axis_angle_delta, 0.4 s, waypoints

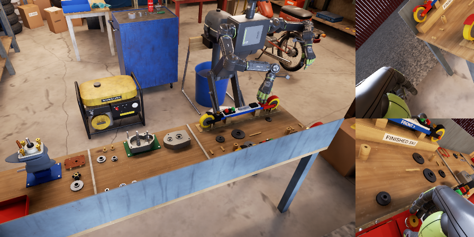R 533 -130 104, 1 0 -100, 61 -79 1, 29, tips 16 25 124, 21 69 125, 4 69 125, -13 69 122, -27 71 109. L 400 286 224, 0 -1 -100, -96 27 0, 23, tips 15 -21 125, 15 -73 126, 6 -43 74, -10 -40 66, -21 -39 59. Base. Camera 1605 -1224 1089, -71 30 -64, 37 93 1

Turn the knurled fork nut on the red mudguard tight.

right position: -0.2 0.0 0.3; rotation: 0.05 0.11 0.99 6.1; gripper: 2.8; thumb: 0.0 0.0 0.0; index: 0.0 -0.1 0.0; middle: 0.0 -0.1 0.0; ring: 0.0 0.0 0.0; little: 0.0 0.0 0.0
left position: 0.0 0.0 0.0; gripper: 2.2; thumb: 0.0 0.0 0.0; index: -0.1 0.0 0.0; middle: 0.0 0.0 0.0; ring: 0.0 0.0 0.0; little: 0.0 0.0 0.0
base: 0.0 0.0 0.0
